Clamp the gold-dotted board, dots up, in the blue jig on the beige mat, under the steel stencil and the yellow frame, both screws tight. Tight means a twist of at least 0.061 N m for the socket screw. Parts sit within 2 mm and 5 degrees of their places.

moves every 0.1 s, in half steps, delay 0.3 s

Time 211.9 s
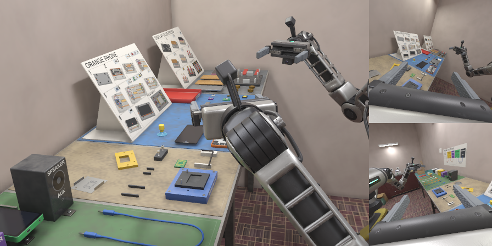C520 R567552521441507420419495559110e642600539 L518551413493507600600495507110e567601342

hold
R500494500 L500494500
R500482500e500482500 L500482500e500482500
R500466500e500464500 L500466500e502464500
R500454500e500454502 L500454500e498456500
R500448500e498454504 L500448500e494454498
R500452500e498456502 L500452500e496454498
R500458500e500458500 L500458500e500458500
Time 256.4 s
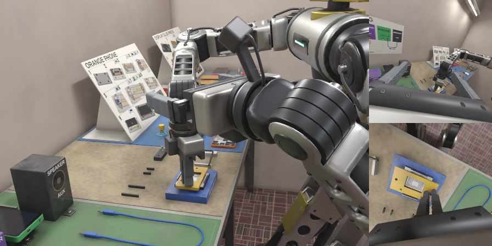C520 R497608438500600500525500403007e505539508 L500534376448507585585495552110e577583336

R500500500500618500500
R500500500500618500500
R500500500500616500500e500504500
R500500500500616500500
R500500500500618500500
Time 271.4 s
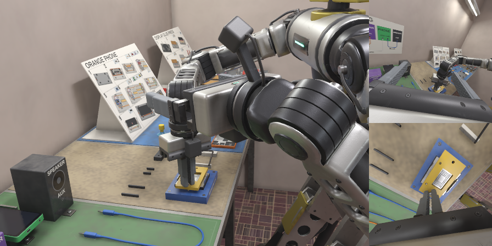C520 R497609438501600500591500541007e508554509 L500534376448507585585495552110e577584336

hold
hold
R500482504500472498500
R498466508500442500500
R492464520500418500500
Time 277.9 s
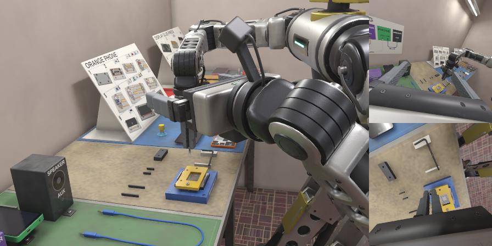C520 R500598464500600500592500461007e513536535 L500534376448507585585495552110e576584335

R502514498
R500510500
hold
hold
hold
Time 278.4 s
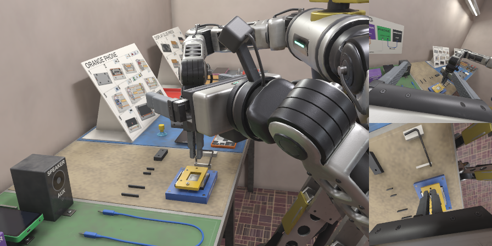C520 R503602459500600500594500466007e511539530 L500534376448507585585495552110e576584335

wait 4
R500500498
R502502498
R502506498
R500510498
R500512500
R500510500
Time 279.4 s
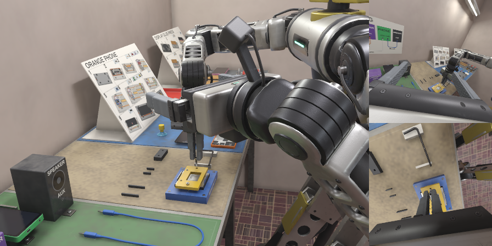C520 R503602458500600500594500466007e511539530 L500534376448507585585495552110e576584335

hold
hold
hold
R500508500
R500514500
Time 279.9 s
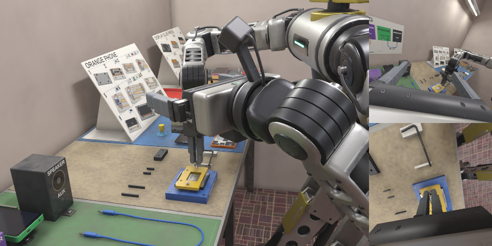C520 R503605458500600500594500466007e511540529 L500534376448507585585495552110e576584335

R500516500
R500512500500508500500
R500506500500548500500
R502502500500592500500
R502502500498612498500
R502502500498616498500
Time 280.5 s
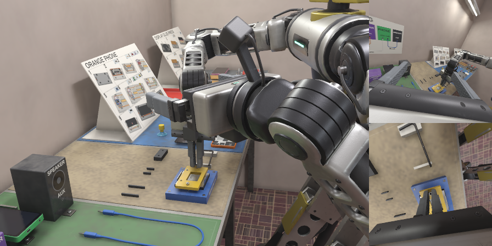C520 R503607458500600500594500466007e511542529 L500534376448507585585495552110e576584335

R502502498500616498500
R502502498500616498500
R502502498498618500500
R502502498498618500500
R502502498498616498500
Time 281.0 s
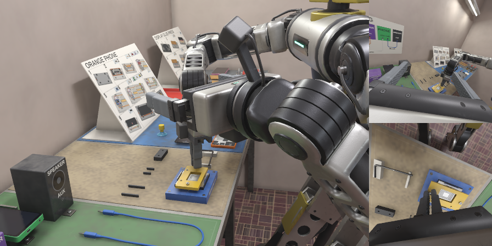C520 R503608458500600500521500402007e512546530 L500534376448507585585495552110e576584335

R502502498498616498500
R502502498500616498500
R502502498500616498500
R502502498498618500500
R502502498498618500500
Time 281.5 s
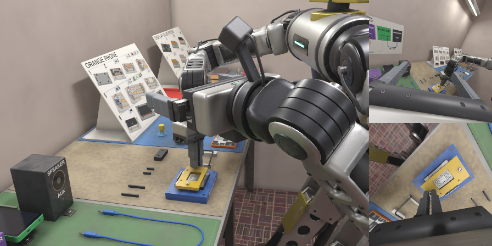C520 R503608459500600500430500428006e514551530 L500534376448507585585495552110e576584335

R502502498498616500500
R502502498500616498500
R502502498500616498500
R502502498498618500500
R500500498498618500500
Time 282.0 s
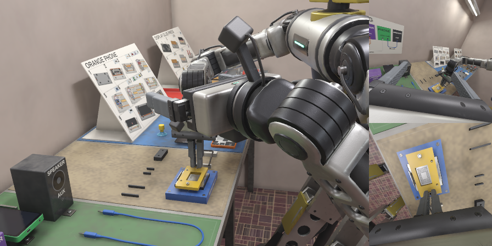C520 R503608459499600500408499540006e516557530 L500534376448507585585495552110e576584335

R500500498500616498500
R500500498500616498500e502504498
R500500498500616500500e500498500
R500500498500616500500e498494502
R500500498498616500500e500500502
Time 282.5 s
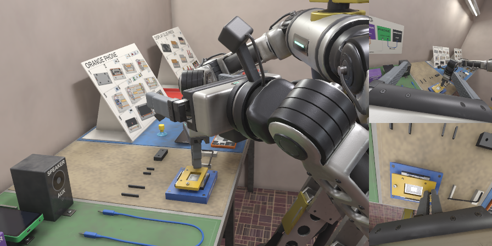C520 R503608458500600500484500599006e519564528 L500534376448507585585495552110e576584335

R500500498498616500500
R502500500500608498510
R502500500500566498508
R500502500500524500500
R498500500
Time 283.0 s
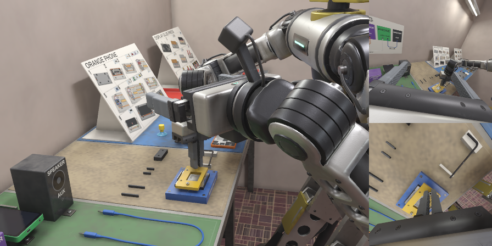C520 R503608458500600500580501559006e519565528 L500534376448507585585495552110e577584336

R500500500500492500500
R500500500500450500500
R500500500500406500500
R500500500500386500500
R500500500500384500500
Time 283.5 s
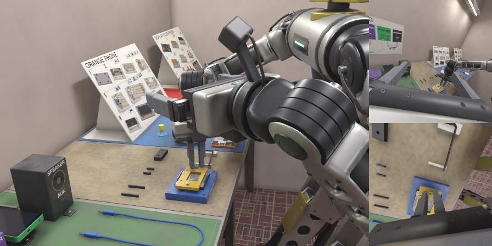C520 R503608458500600500597500524014e520567527 L500534376448507585585495552110e577584335

R500500500500384500500
R500500500500382500500
R500500500498382500500
R500500500498384500500
R498500500500384502500
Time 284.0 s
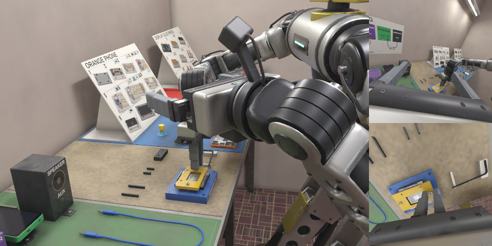C520 R503608458500600500542500591014e517560529 L500534376448507585585495552110e577584336

R498500500500382502500
R500500500500382500500
R500500502500384500500
R500500500500384500500
R500500500500382500500
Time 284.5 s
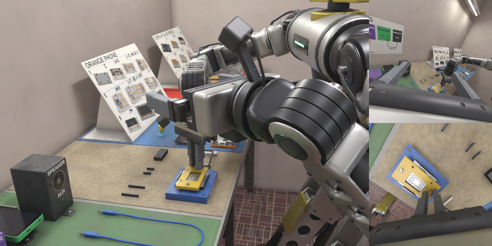C520 R503608458500600500437500578014e515554530 L500534376448507585585495552110e577584336

R500500500500382500500
R500500500500384500500
R500500500500384500500
R500500500500384500500e494476500
R500500500500382500500
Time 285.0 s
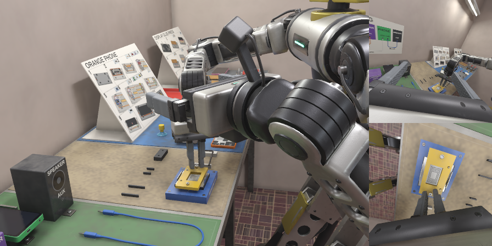C520 R503608458500600500405500468014e513548530 L500534376448507585585495552110e577584336

R500500500500382500500
R500500500500384500500
R500500500500384500500
R498500500500382500500
R500500500500382500500
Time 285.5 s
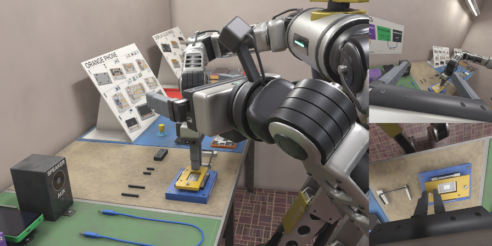C520 R503608458500600500487500401014e511543529 L500534376448507585585495552110e577584336

R500500500500384500500
R500500500500392500500
R500500500500432500500
R500500500500476500500
hold
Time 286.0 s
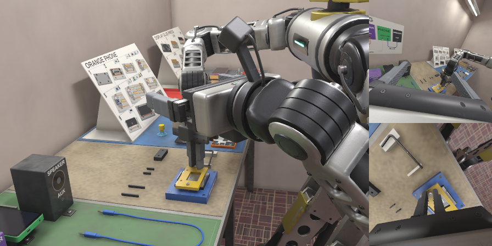C520 R503608458500600500583500444014e511539529 L500534376448507585585495552110e577584336

hold
R500500500500500500486
hold
hold
hold
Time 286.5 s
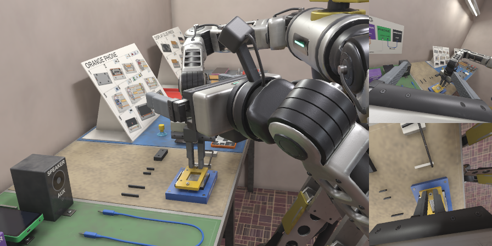C520 R503608458500600500596500471014e510538529 L500534376448507585585495552110e577584336

R500500500500508500500
R498500500500550500500
R498500500500594500500
R500500500500614500500
R500500500500616500500
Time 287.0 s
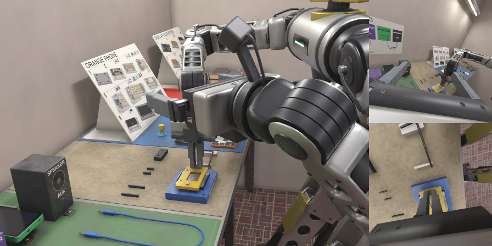C520 R503608458500600500593500464007e510538529 L500534376448507585585495552110e577584336

R500500500500616500500e502508502
R500498500500616500500
R500498500500618500500
R500498500500618500500
R500498498500616500500
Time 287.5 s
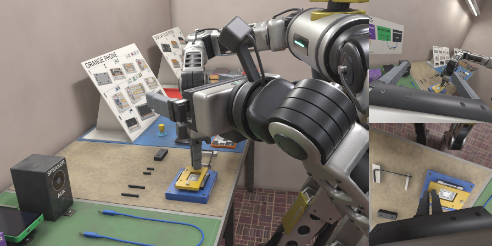C520 R503608458500600500525500403007e511542529 L500534376448507585585495552110e577584336

R500498498500616500500
R500498498498618500500
R500498498498618500500
R500498498500616500500
R498498498500616500500
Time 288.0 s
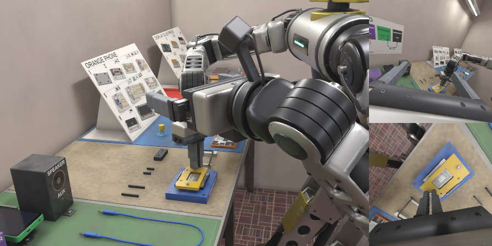C520 R503608459500600500418500443007e512546529 L500534377448507585585495552110e577584336

R498498498500618500500
R498498498498618500500
R498498498498616500500
R498498498500616500500
R498498498500618500500
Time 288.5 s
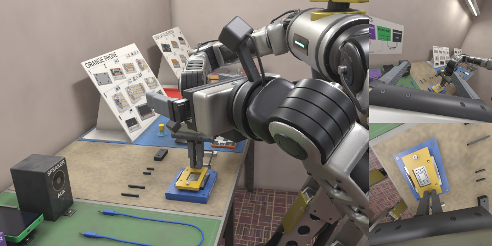C520 R503608459500600500413500549007e514552530 L500534376448507585585495552110e577584336

R498498498500618500500
R498498500500616502500
R498498500500616502500e506516494
R498498500500618500500
R498498500500618500500
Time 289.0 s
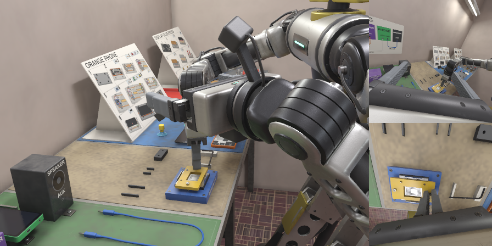C520 R503608458500600500505500600007e516558529 L500534376448507585585495552110e577584336

R498498500500616500500
R498498500500608500510
R498498500500568500507
R500498500500524500500
hold
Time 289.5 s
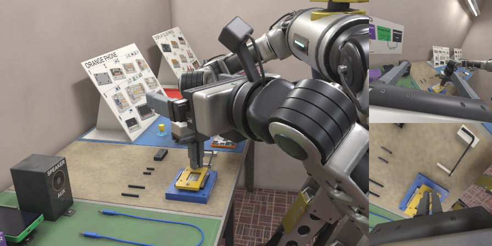C520 R503608458500600500591500541007e519565528 L500534376448507585585495552110e577584336

R500500500500492500500
R500500500500450500500
R500500500500406500500
R500502500500386500500
R500500500500384500500
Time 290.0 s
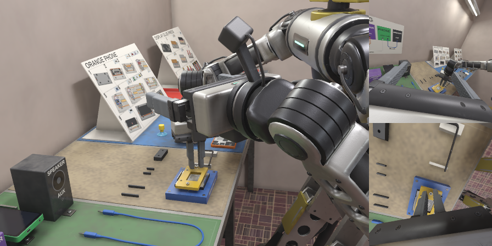C520 R503608458500600499596501529014e520567527 L500534376448507585585495552110e577584336

R500500500500384502500
R500500500500382502500
R500500500500382500500
R500500500500384500500
R500500500500384500500
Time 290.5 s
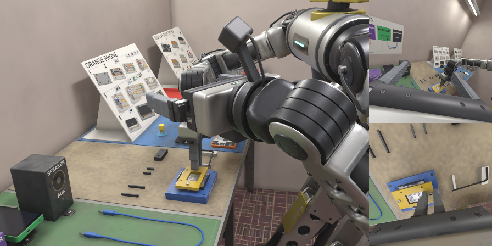C520 R503608458500600500521500598014e517560529 L500534376448507585585495552110e577584336

R500498500500384500500
R500498500500384500500
R500500500500382502500
R500500500500382500500
R500500500500384500500
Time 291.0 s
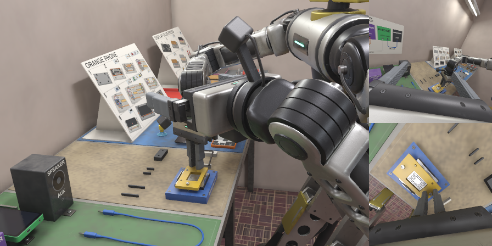C520 R503608458500600500422500563014e515554530 L500534376448507585585495552110e577584336

R500500500500384500500
R500500500500382500500
R500500500500382500500
R500500500500384500500
R500500500500384500500
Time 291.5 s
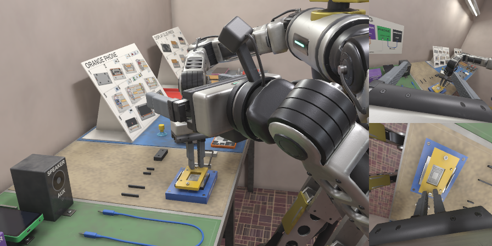C520 R503608458500600500405500468014e513548530 L500534376448507585585495552110e577584336

R500500500500382500500e494476498
R500500500500382500500
R500500500500384500500
R500500500500384500500
R500500500500382500500
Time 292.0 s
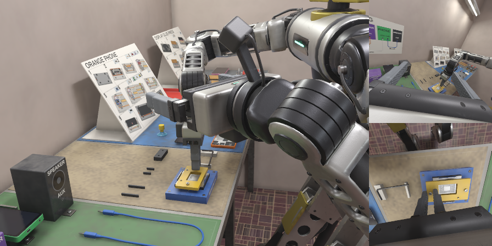C520 R503608458500600500498500400014e511543529 L500534376448507585585495552110e577584336

R500498500500382500500
R500500500500392500500
R500500500500432500500
hold
hold
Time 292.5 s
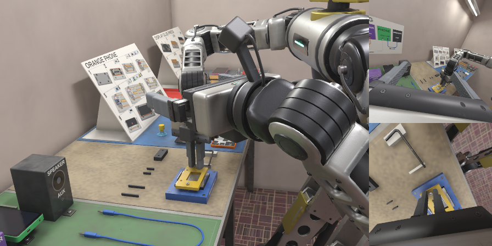C520 R503608458500600500583500444014e511539529 L500534376448507585585495552110e577584336

hold
R500500500500500500486
hold
hold
hold
R500500500500526500500
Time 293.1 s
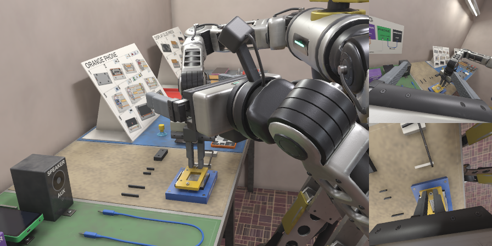C520 R503608458500600500596500470014e510538529 L500534376448507585585495552110e577584336

R500500500500574500500
R500500500500606500500
R500500500500616500500
R500500500500616500500
R500500500500616500500
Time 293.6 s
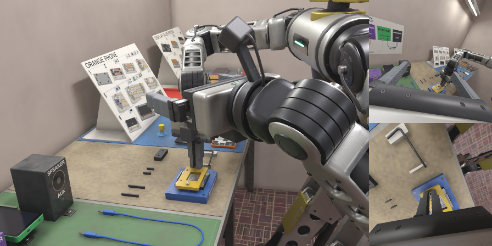C520 R503608458500600500579500438007e511539529 L500534376448507585585495552110e577584336

R500500500500618500500
R500500500500618500500e502508502
R500500500500616500500
R500500498500616500500
R500500498498618500500
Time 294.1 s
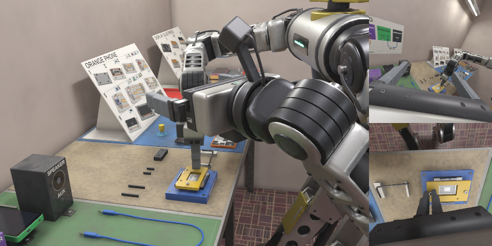C520 R503608458500600500491500400007e512543529 L500534376448507585585495552110e577584336

R500500498498618500500
R500500498498616500500
R500500498498616500500
R498500498498618500500
R498500498500618498500
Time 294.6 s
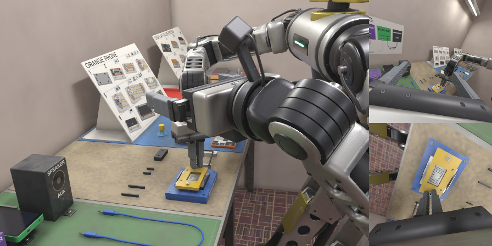C520 R503608459500600500404500474007e513547530 L500534377448507585585495552110e577584336

R498500498500616498500
R498500498500616500500
R498500498500618502500
R498498498500618502500
R498498498500616500500
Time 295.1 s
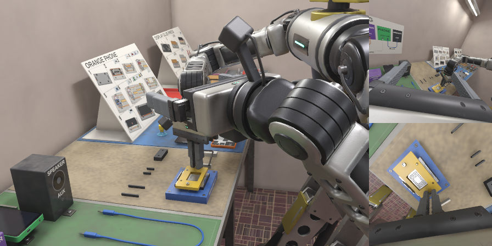C520 R503608459501600500425500567007e514553530 L500534376448507585585495552110e577584336

R498498498500616500500
R498498500500618500500
R498498500500618502500
R498498500500616500500e508520496
R498498500500616500500
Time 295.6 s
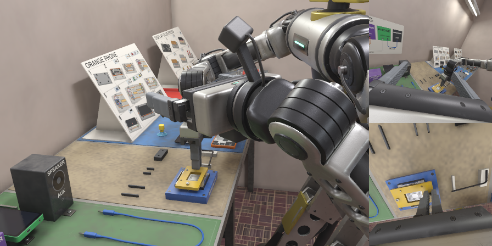C520 R503608458501600500526500596007e517560529 L500534376448507585585495552110e577584336

R498498500500592500510
R498498500500544500507
hold
hold
R502502500500472500500
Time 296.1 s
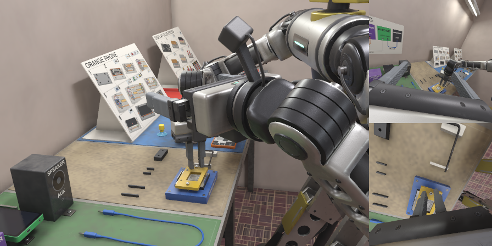C520 R503608458500600499597500523017e520566528 L500534376448507585585495552110e576584335

R502502500500426500500
R500500500500394502500
R500498500500384502500
R500500500500384500500
R500500500500384500500
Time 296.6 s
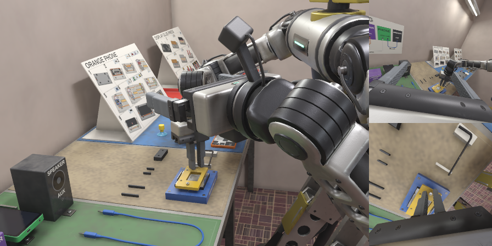C520 R503608458500600500583500555014e519565528 L500534376448507585585495552110e576584335

R500500500500384500500
R500500500500382500500
R500500500500382502500
R500500500500384502500
R500500500500384500500
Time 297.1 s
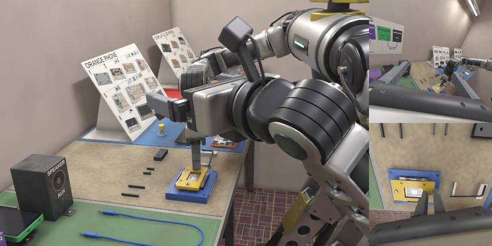C520 R503608458500600500488500599014e516558529 L500534376448507585585495552110e576584335

R500500500500384500500
R500498500500382500500
R500498500500382500500
R500500500500384500500
R500500500500384500500e494476500
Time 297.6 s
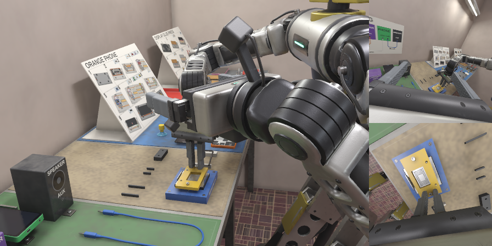C520 R503608458500600500406500534014e514552530 L500534376448507585585495552110e576584335

R500500500500382500500
R498500500500382500500
R500500500500384500500
R500500500500384500500
R500500500500382500500
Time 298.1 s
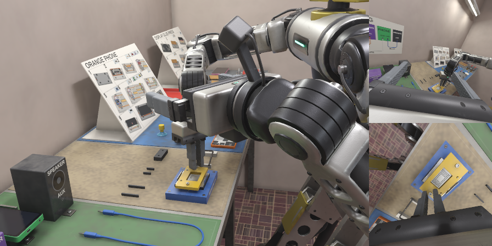C520 R503608458500600500428500430014e512546530 L500534376448507585585495552110e577584336

R500500500500382500500
R500500500500384500500
R500500500500384500500
R500500500500384500500
R500498500500382500500
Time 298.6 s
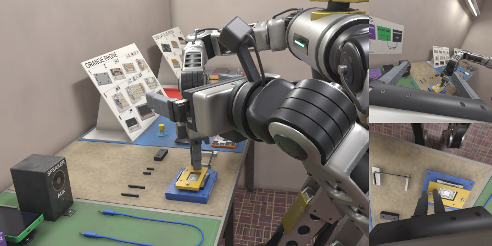C520 R503608458500600500530500405014e511542529 L500534376448507585585495552110e577584336

R500500500500408500500
R500500500500456500500
hold
hold
R500500500500502500486
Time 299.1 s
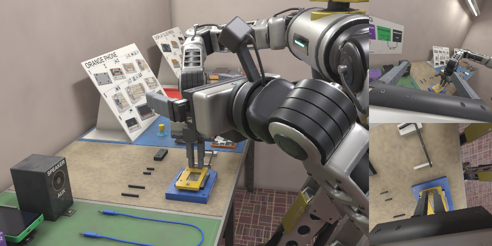C520 R503608458500600500595500469014e510538529 L500534376448507585585495552110e577584336

hold
hold
hold
R500500500500508502500
R500500500500548500500
R500500500500592500500e502506504
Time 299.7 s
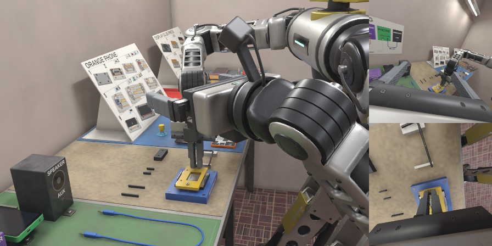C520 R503608458500600500595500470006e510538529 L500534376448507585585495552110e577584336

R500500500500614500500
R500500500500616500500
R500500500500616500500
R500500500498618500500
R500500500498618500500
